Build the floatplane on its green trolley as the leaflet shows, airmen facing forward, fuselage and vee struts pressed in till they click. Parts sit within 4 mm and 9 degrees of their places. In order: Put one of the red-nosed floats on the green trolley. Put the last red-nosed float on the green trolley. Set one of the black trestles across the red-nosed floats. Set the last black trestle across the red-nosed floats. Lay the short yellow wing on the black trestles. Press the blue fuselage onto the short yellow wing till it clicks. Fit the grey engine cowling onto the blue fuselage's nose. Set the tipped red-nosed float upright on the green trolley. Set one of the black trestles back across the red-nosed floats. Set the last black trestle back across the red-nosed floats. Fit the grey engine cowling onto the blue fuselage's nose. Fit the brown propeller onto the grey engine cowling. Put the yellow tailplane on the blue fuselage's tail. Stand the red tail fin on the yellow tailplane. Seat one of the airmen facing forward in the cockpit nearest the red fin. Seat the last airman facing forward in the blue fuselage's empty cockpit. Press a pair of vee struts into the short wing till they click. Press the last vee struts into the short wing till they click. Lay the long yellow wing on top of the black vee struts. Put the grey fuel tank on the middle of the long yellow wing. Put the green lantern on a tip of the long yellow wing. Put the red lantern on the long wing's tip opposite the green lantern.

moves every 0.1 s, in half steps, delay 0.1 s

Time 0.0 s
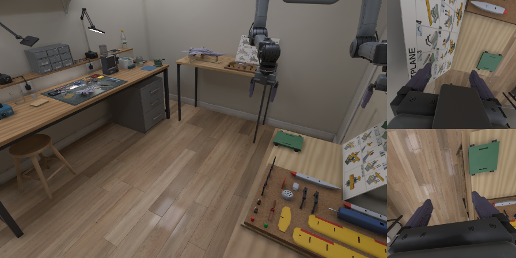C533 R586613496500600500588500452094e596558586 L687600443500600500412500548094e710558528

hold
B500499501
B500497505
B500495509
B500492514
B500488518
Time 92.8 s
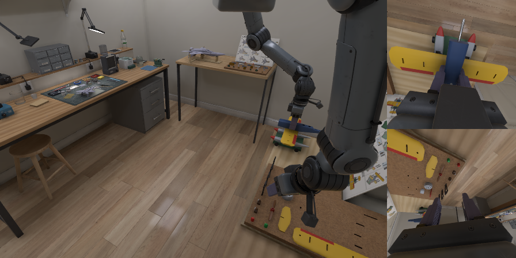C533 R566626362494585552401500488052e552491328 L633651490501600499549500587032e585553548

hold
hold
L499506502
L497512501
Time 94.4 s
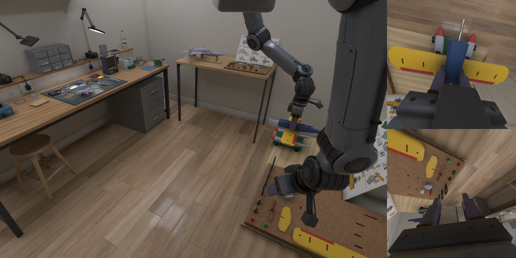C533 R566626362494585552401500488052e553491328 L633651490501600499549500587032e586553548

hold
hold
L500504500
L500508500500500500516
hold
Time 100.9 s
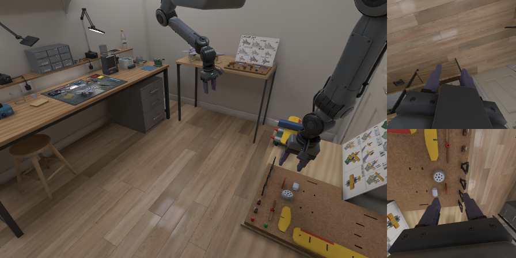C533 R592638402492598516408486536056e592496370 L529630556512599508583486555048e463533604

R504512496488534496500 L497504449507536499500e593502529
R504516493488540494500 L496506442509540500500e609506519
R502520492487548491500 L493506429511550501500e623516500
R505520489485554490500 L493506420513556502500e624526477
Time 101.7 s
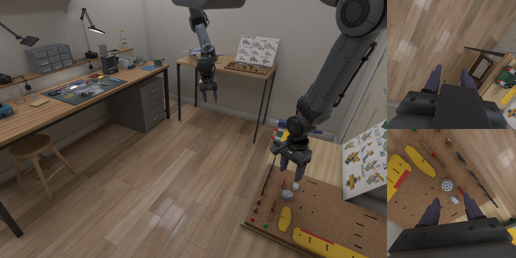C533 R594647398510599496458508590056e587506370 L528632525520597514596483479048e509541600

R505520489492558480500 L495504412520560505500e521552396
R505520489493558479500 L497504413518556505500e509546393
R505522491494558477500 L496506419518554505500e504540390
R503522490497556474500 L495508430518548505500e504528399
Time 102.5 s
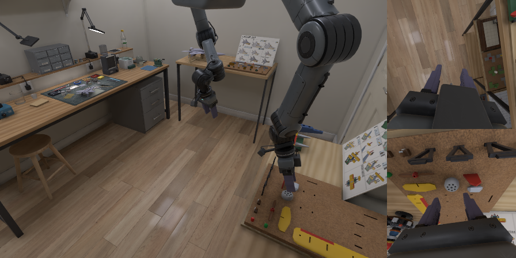C533 R596656394531590471548512587056e572522374 L526636495528594520560500420048e519555559

R504520493502538474500 L500506500
R500520496503526481500
R501516498501514489500
R500512500
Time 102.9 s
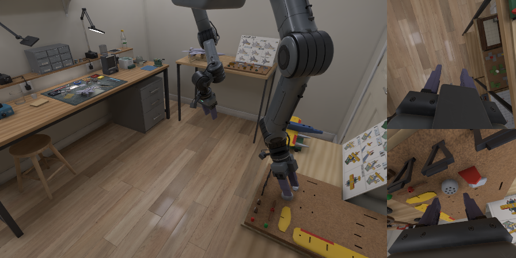C533 R596660392537585463570500571056e564531379 L526638495528594521559500419048e521555557

hold
hold
hold
R502510501
R502522501
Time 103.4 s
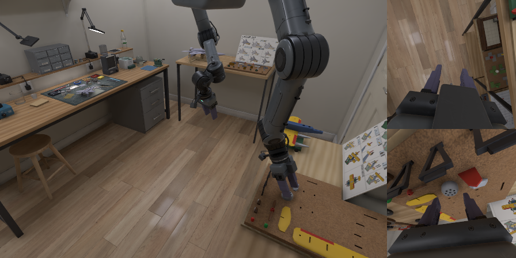C533 R596662392537585463571500571056e564533380 L526638495528594521559500419048e521555557

R500526500
R498524499
R500518500
R502512501
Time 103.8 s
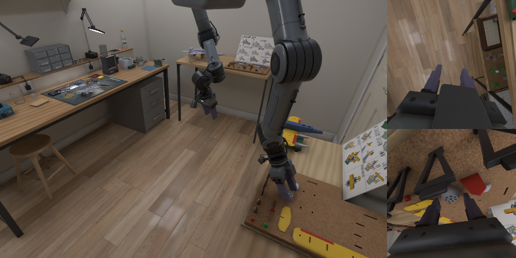C533 R597667392537585462570500571056e562537384 L526638495528594521559500420048e521555557

R500506500
hold
hold
R500500500500500500460
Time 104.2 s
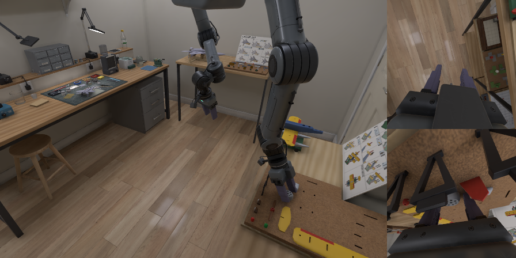C533 R597668392537585463570500571056e562538385 L526638495528594521559500419048e521555557

R500500500500500500460
R500500500500500500460
hold
R500500500500500500460
R500500500500500500490
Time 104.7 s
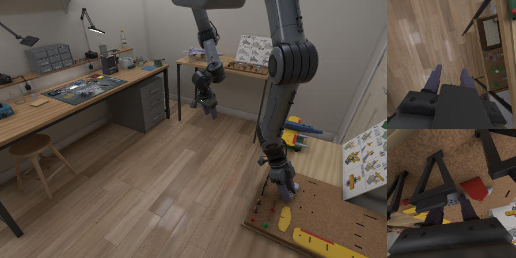C533 R597668392538585463570500571040e562538385 L526638495528594521559500419048e521555557

R500500500500500500490
R500500500500500500490
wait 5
R500480500e510482485
R499456502500498500500e516466468
R502432510496490503500e523454460
R502418528490480506500e532450463
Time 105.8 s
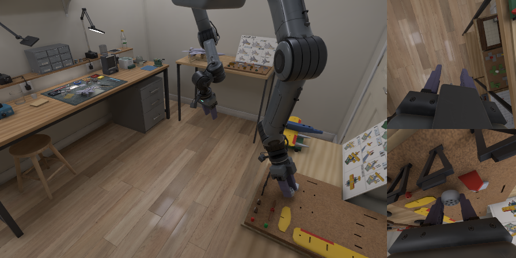C533 R597662393538585463569501572040e564534382 L526638495528594521559500420048e521555557

R504422549482466509500e543466481
R505436565476454512500
R503454573470448514500
R502470575468446515500
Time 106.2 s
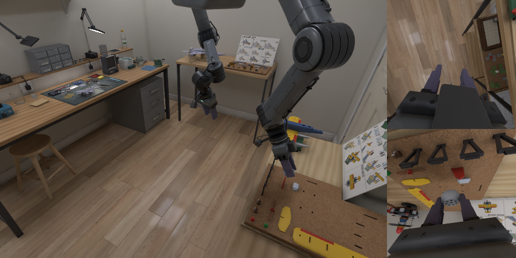C533 R597646404542583462546517587040e572526377 L526638495528594521559500419048e521555557

R503484578468446515500
R503494578468448515500
R504500576467448517500e554540574
R504504576467448517500e558534581
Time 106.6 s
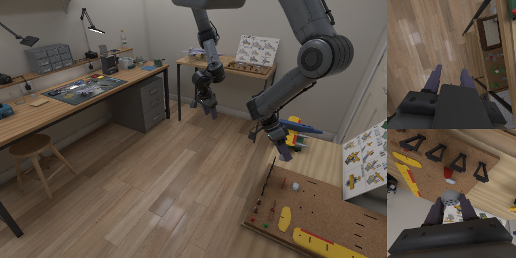C533 R597643421548579461505543590040e582534388 L526638495528594521559500419048e521555557

R505506574465450516500
R501506574464452518500
R502506575464452518500
R502508575462452517500
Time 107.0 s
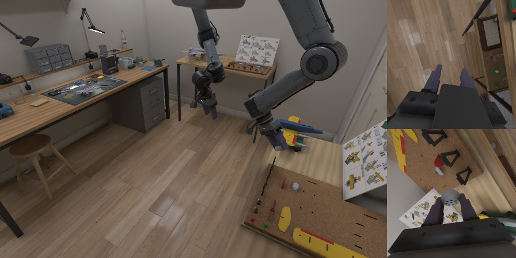C533 R599644438553574460466563570040e593541406 L526638495528594521559500420048e521555557

R501508574462452517500
R500508576462454517500
R502508575460456518500
R502508575460456518500
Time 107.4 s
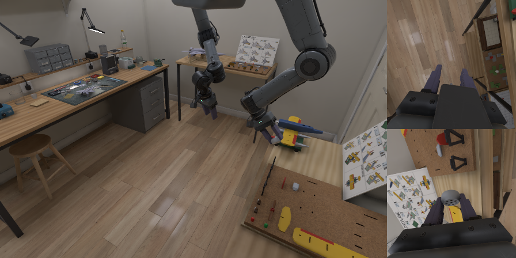C533 R599646457560569458435572525040e595547424 L526638495528594521559500420048e521555557

R502508575460456518500
R502508575460456518500
R501506574459458520500
R501506574457460519500
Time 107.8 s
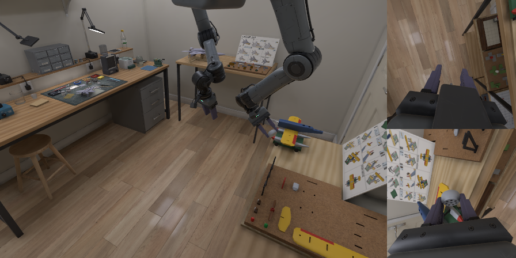C533 R600647474565564458425562479040e591551437 L526638495528594521559500420048e521555557

R502508575456460516500
R501508577455460518500
R502506575455460518500
R501506572455462518500
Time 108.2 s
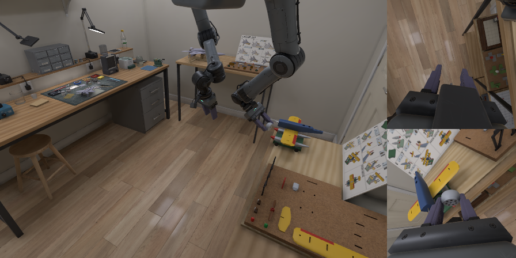C533 R600649488569559457429541443040e586554449 L526638495528594521559500420048e521555557

R504508572455464518500
R508508569457466519500
R517504547466472514500
R526502524476482508500
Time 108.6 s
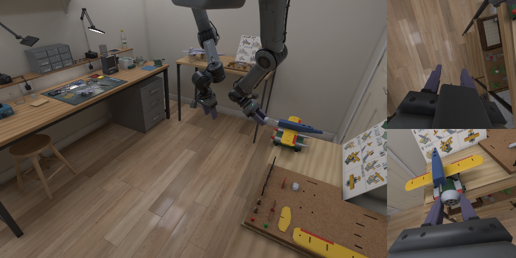C533 R602651504573554458445509417040e577553467 L526638495528594521559500420048e521555557

R527502505487490504500
R516500499
R509500496
R503500499500500500500
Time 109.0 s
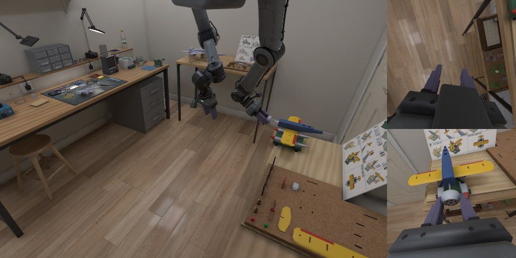C533 R607651505574553458451500413040e577552471 L526638495528594521559500419048e521555557

hold
hold
R502500496
R505500494
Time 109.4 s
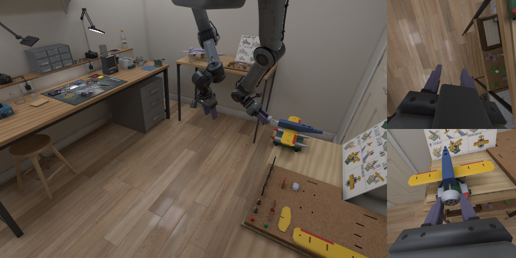C533 R607651505574553458451500413040e577552471 L526638495528594521559500419048e521555557

R509500496
R508500497
R506500496
R507498495
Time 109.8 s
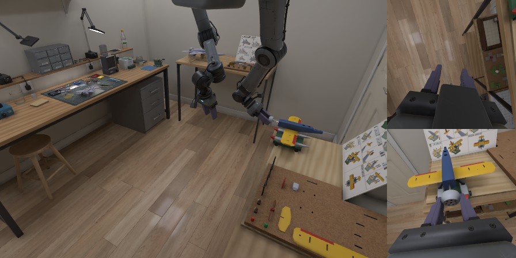C533 R608651504574553458451500413040e578552471 L526638495528594521559500419048e521555557

hold
hold
hold
R509500496
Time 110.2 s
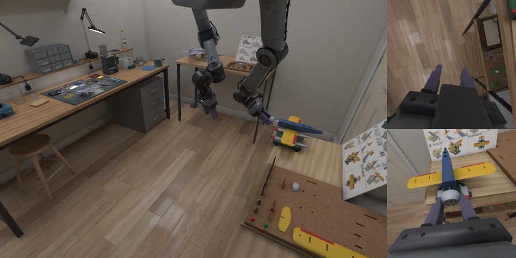C533 R609651503574553458451500413040e579552470 L526638495528594521559500419048e521555557

R518500491
R522500487
R522500488
R519500489
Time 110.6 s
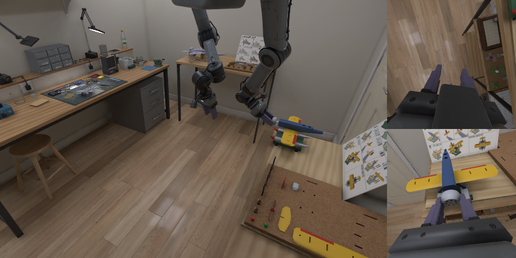C533 R613651501574553458451500413040e581552468 L526638495528594521559500419048e521555557

R515500492
hold
R504500497
hold
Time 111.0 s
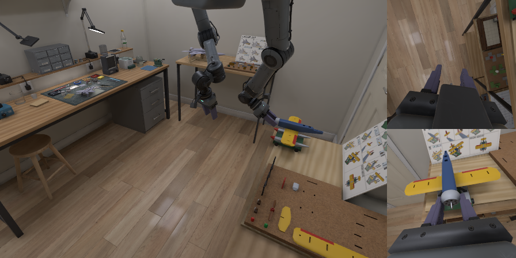C533 R615651500574553458451500413040e583551467 L526638495528594521559500419048e521555557

R500500500
hold
hold
R500502500
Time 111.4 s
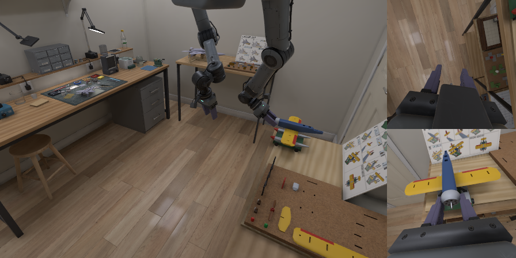C533 R615651500574553458451500413040e583551467 L526638495528594521559500419048e521555557

R500502500500500500516
hold
hold
hold
hold
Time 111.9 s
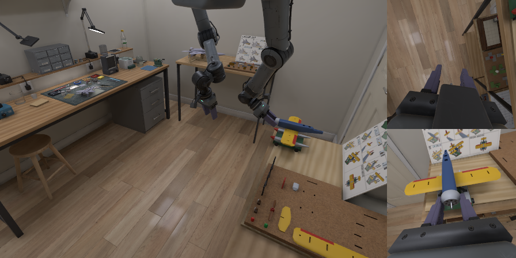C533 R615651500574553458451500413040e583551467 L526638495528594521559500420048e521555557

hold
hold
hold
hold
hold
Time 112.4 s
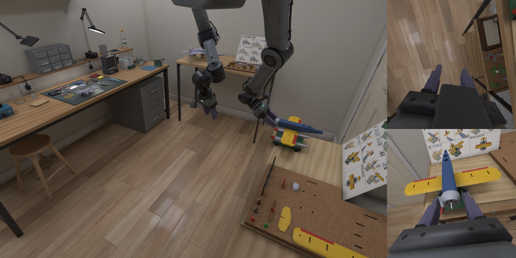C533 R615651500574553458451500413056e583551467 L526638495528594521559500419048e521555557

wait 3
B500500499
hold
B499500498
B498501497
B498501496
B498501496
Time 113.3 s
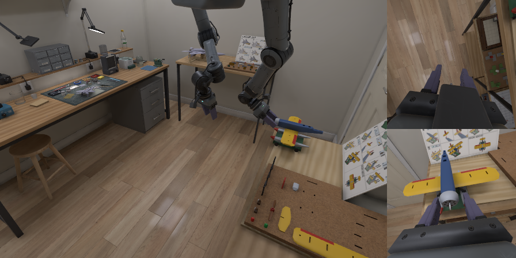C533 R615651499574553457450500413056e582551466 L526638495528594520559500419048e521555557

B497501495
B497501495
B497501494
B497501494
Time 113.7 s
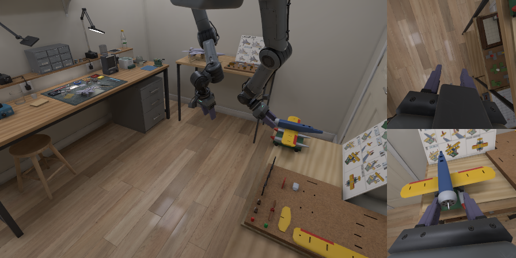C533 R614651497573553456449500414056e580551465 L524638495528594520557500418048e521555556

B496502493
B496502493
B496502492
B496501492
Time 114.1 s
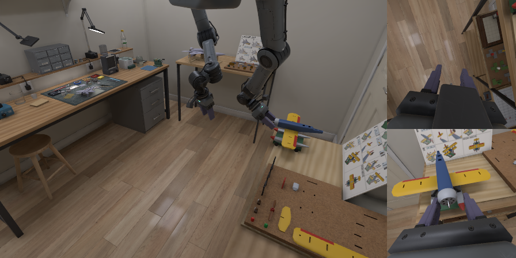C533 R612651495572553455447500415056e578551464 L523638494529594519556500417048e521555556

B496501492
B495502491
B495502491
B495502492
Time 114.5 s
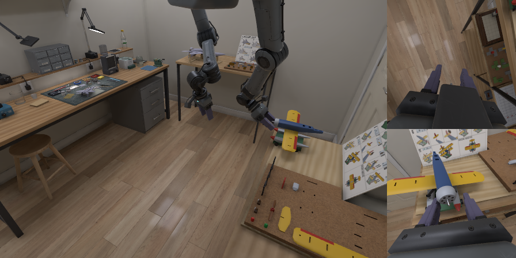C533 R610651492571553453445500417056e575551462 L521638494529594519553500415048e520555556

B496502492
B496502491
B496502491
B495502492
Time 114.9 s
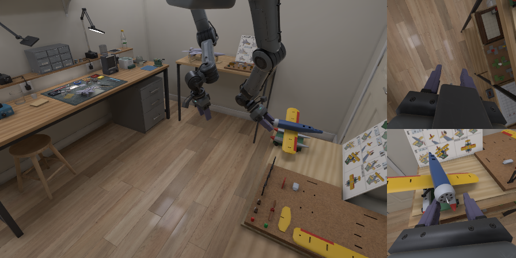C533 R608651489569553451442500418056e572551459 L519638493530594518551500414048e520555555

B495502492
B496501492
B497501493
B497502494
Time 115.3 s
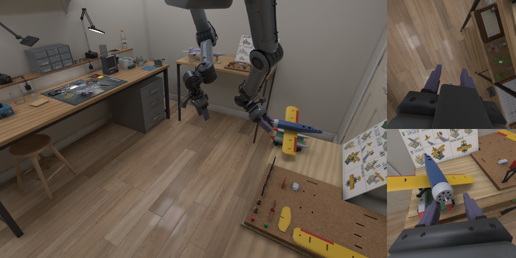C533 R606651486568553449441500420056e570551458 L517638493530594517549500413048e519555555

B496502494
B496501494
B497501494
B498501495
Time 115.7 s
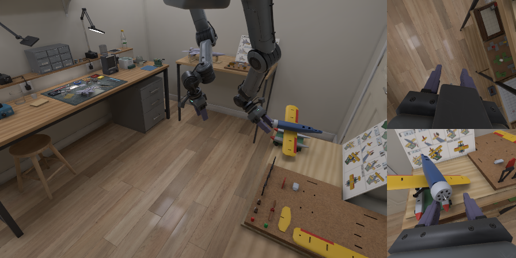C533 R604651484567553448439500421056e567551457 L515638492530594516547500412048e519555554

B498501496
B498501497
B499500498
B499500498
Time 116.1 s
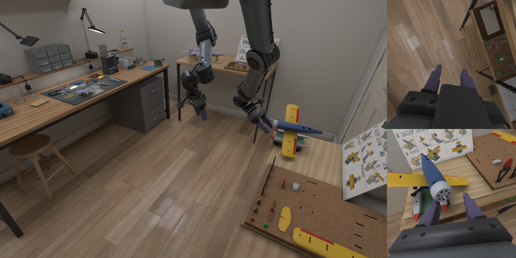C533 R603651483567553447438500421056e566551456 L514638492530594516546500411048e519555554

hold
hold
B498501497
B496502493
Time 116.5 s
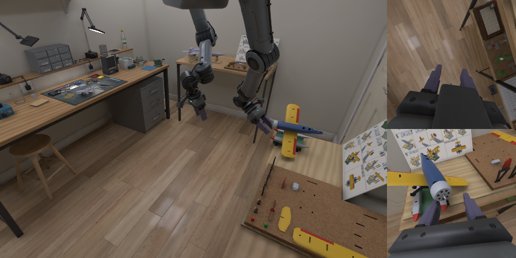C533 R603651483566553447438500422056e565551455 L514638492531594516546500411048e519555554

B496502492
hold
hold
hold
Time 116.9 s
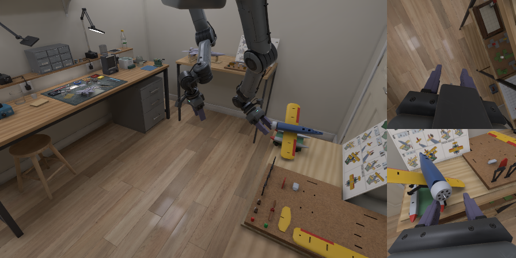C533 R601651481566553446436500423056e563551455 L513638492531594515544500410048e518555554

hold
hold
hold
R500510500e500510500 L500510500e500510500
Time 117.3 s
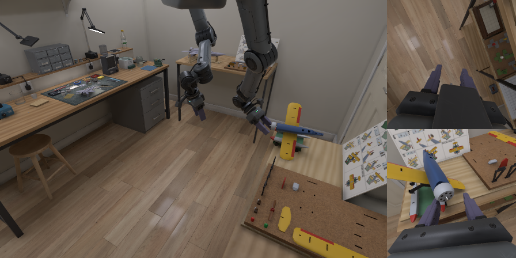C533 R601651481566553446437500423056e563551455 L513638492531594516545500410048e518555554

R500526500e500526500 L500526500e500526500
R498540499e498538504 L500540500e503536499
R500550500e492542512 L500550500e510536494
R499548502e493542510 L500548500e510536494
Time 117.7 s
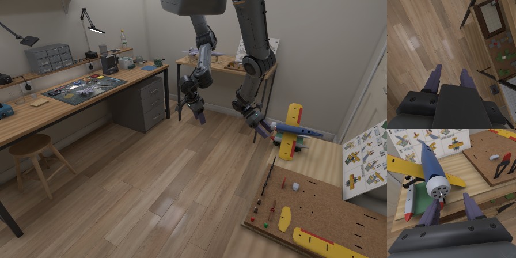C533 R601659481566553446436500423056e562559456 L513646492531594516545500410048e520561553

R499542502e497540501 L500542500e503540499
R500538500e502540496 L500538500e497540501
R501532498e508538488 L500530500e490544506
R501516498e512528486 L498516499e485534508
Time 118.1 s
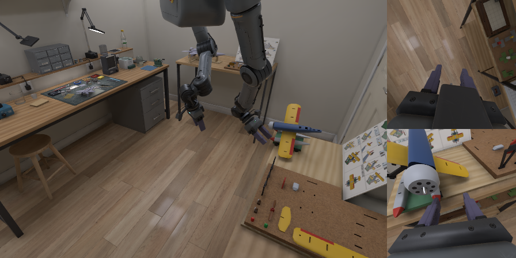C533 R601667482566553446437500423056e562566456 L513654492531594516544500410048e520568553

R501504498
hold
L502500501
hold
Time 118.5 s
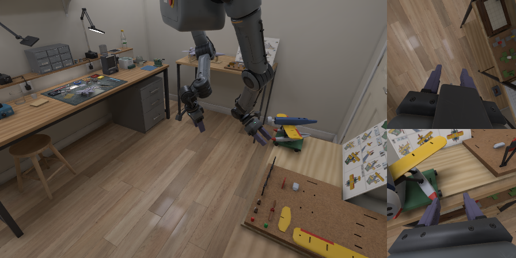C533 R601668481566553446437500423056e563569454 L512655492531594515545500410048e518572554

hold
hold
hold
hold
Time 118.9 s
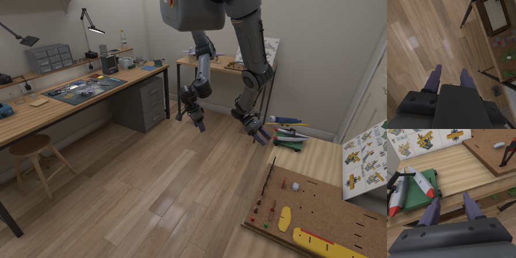C533 R601668481566553446437500423056e563569455 L513655492531594516545500410048e518572554

hold
hold
hold
hold
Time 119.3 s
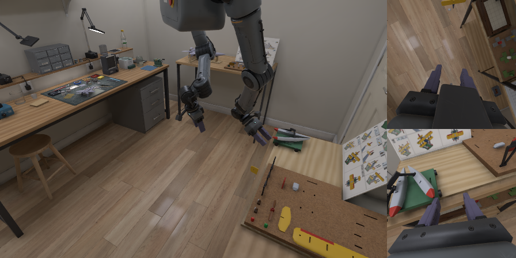C533 R601668481566553446436500423056e563569455 L513655492531594516545500410048e518572554

hold
hold
hold
hold
